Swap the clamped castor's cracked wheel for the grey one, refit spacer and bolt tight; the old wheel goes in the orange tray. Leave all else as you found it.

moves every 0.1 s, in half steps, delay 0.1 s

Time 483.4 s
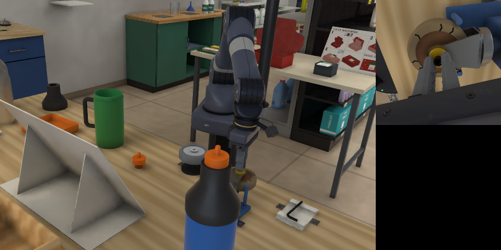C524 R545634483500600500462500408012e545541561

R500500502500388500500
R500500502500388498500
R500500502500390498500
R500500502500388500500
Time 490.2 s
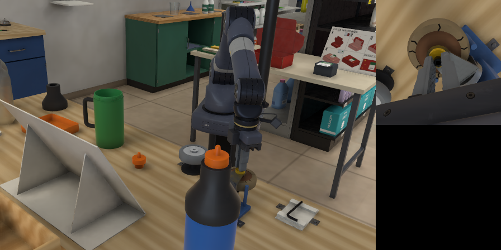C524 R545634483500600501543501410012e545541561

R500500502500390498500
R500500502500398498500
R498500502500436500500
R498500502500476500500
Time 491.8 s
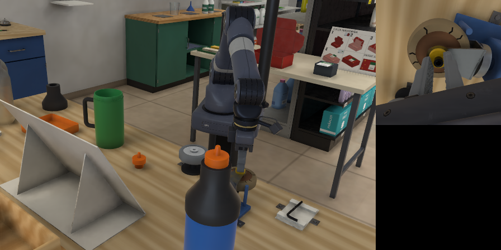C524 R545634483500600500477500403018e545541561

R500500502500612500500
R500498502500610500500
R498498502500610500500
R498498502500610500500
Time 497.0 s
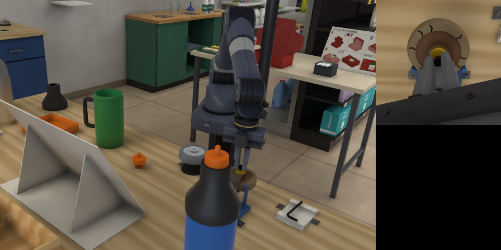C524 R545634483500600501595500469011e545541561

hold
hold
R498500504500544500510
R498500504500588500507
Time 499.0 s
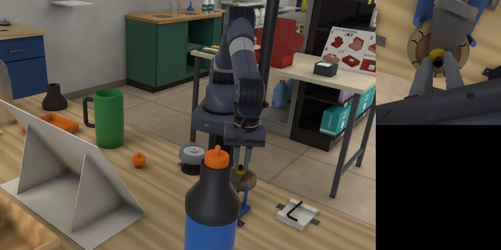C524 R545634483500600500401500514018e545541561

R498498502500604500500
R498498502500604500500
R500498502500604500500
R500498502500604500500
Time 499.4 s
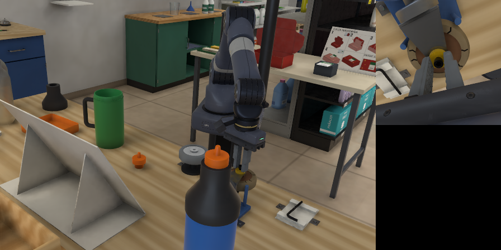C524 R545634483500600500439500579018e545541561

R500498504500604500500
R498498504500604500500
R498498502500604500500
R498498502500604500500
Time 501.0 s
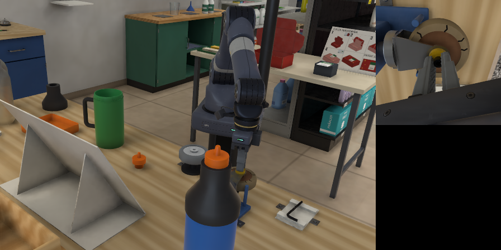C524 R546634483500600500524500597011e545541561

R498496502498392500500
R498496502498392500500
R498496502500392500500
R498494502500392500500
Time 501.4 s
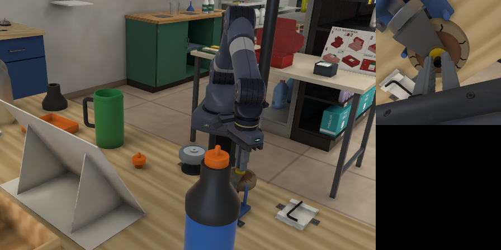C524 R546634483500600500446500584011e545541561

R498494502500390498500
R498494502500392498500
R498494502498392500500
R498494502498390500500
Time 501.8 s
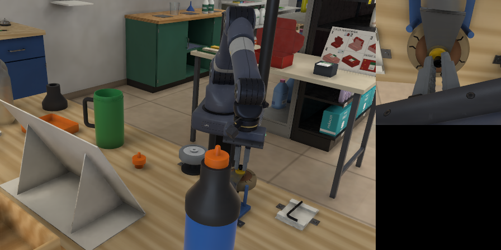C524 R546634483500600501402500519011e545541561

R498494502500394500500
R498494502500392500500
R500492502500390500500
R500492502500390500500
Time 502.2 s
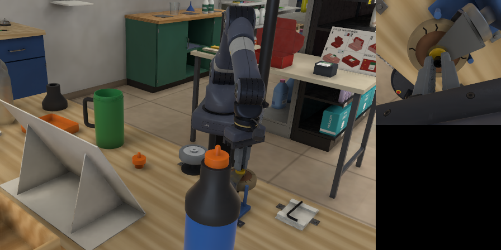C524 R545634483500600500419500441011e545540561

R500492502500392498500
R500492502500392498500
R500492502500390500500
R498494502500400500500
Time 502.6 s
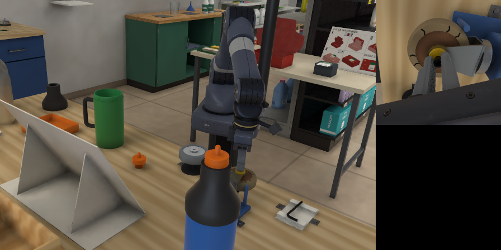C524 R545634483500600500488500401011e545541561

R498500502500438500500
hold
hold
hold
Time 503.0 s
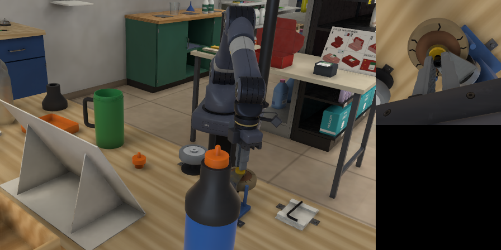C524 R545633483500600501535501406011e545541561

R498490504500520500500
R498482502500544500500
R500474502500566500500
R500468502500582500500
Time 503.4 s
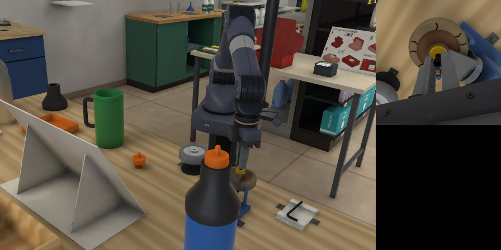C524 R545631483500600500520501402011e545540561

R500464502500588500500
R498466504500586500500
R498472504500572500500
R498478502500554500500
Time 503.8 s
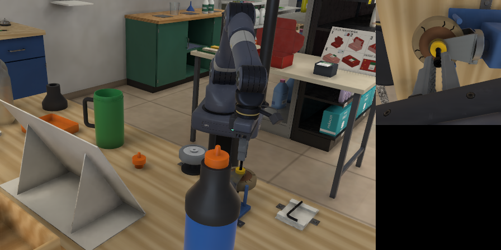C524 R546625483500600501458500409011e545538563

R498486502500544500500
R498492502500538500500
R500496502500534500500
R500496502500534500500
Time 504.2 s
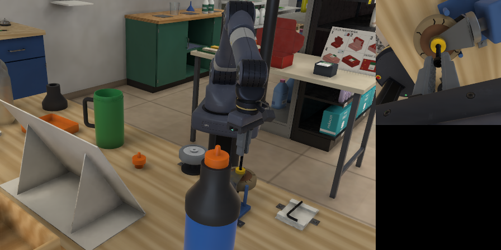C524 R545622483500600501428500430011e545537564

R498498502498542500500
R498498502498550500500
R494498496500552500500
R490498491500556500500
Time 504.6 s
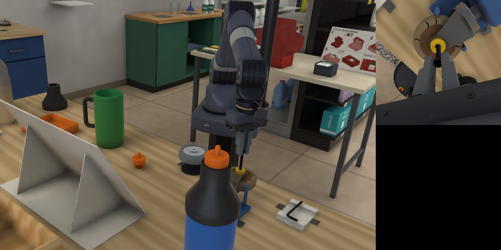C524 R545621483500600500410500456011e545537564

R485500485500570500500
R483498481500586500500
R481498481500592500500
R481498481500592500500
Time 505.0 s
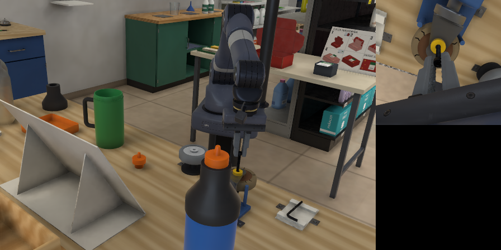C524 R543621480500600500400500507011e544540561

R485498485498574500500
R487500489498554500500
R492498494500530500500
R496498498
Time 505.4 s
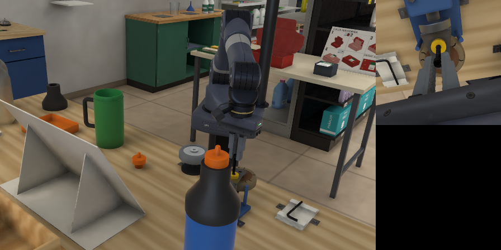C524 R539622476500600500420500559011e542543558

R498500500
R498504502
hold
hold
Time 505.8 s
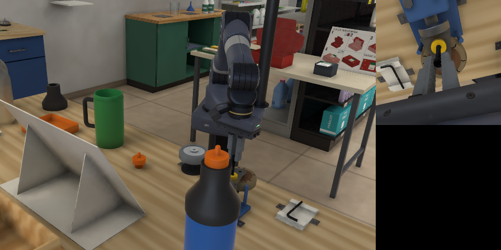C524 R539622475500600500422500563011e542544558

R500500502500500500540
R500500502500500500540
R500500502500500500540
R498498502498500500540
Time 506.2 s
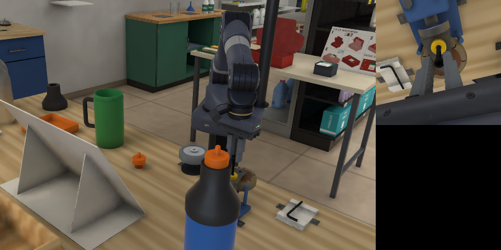C524 R539622475500600500422499563021e542545558

R498496502498500500540
R498496504500500500540
R500498502500500500540
R500498502500500498540
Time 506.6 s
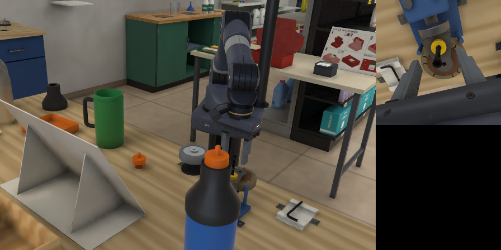C524 R539622475500600500422500563057e542544558

R500498502500500498540
R498498502500500500535
hold
hold
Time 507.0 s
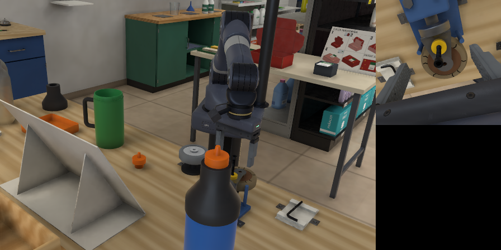C524 R539622475500600500422500563093e542544558

hold
hold
hold
hold
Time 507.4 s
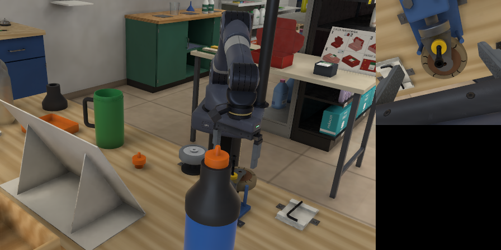C524 R539622475500600500422500563110e542544558

R500496504
R500488504
R502482506496500502500
R513492519488500509500
R524504535481500515500
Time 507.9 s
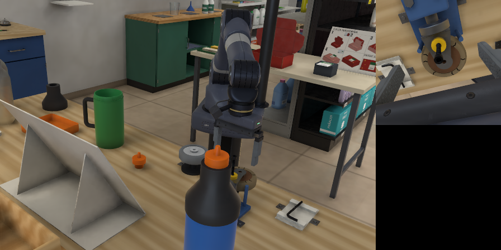C524 R539620476499600498423500563110e542543559

R530512543475500519500
R530520543475500521500
R524536533479500517500
R515552519485500513500
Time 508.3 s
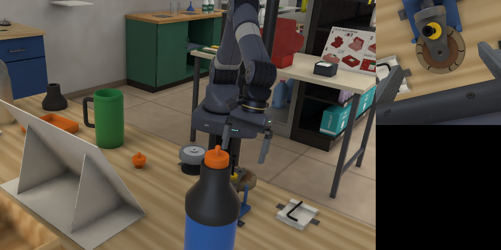C524 R546624484484597481422500563110e548531570

R502560506
R494560496
R490554491
R490546491
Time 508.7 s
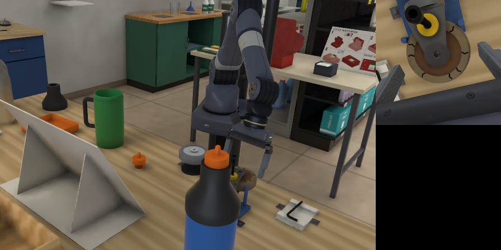C524 R547637485481595477422500563110e551533569

R492530494
R494518496
R496510498
R498504500
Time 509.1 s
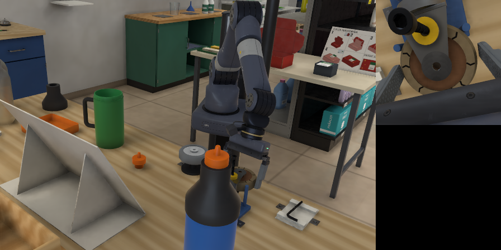C524 R545644483481595477422500563110e550537565

hold
hold
R498498502498500500460
R498498502498500500460
R498498502500500500460
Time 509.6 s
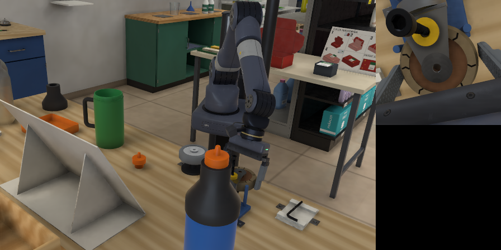C524 R545644483481595476422500563105e550537564

R500498502500500500490
R507498512500500500490
R517498527500500500490
R530496543
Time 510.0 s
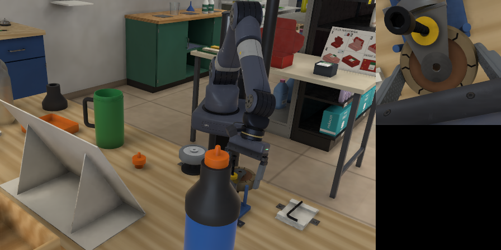C524 R546644483480595476422500563099e551537565

R543496554
R547494562
R545492564
R527472553
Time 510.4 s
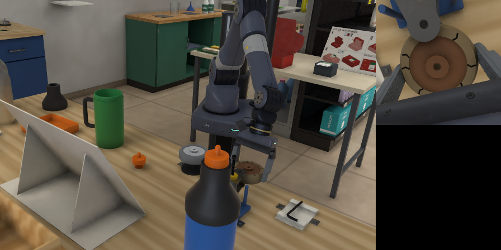C524 R554644494480595476422500563099e555532571

R496436538
R469408528
R457394522
R453392522
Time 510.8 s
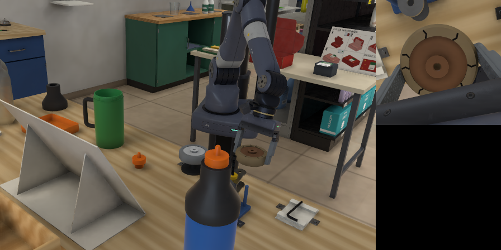C524 R555632503481595476422500563099e554523582

R449390523500502500500
R439398527
R427410532
R412426538
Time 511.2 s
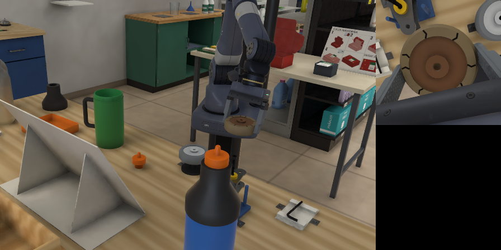C524 R544610508481595476423500563099e548515597

R402448543
R394468547
R392486549
R390494549
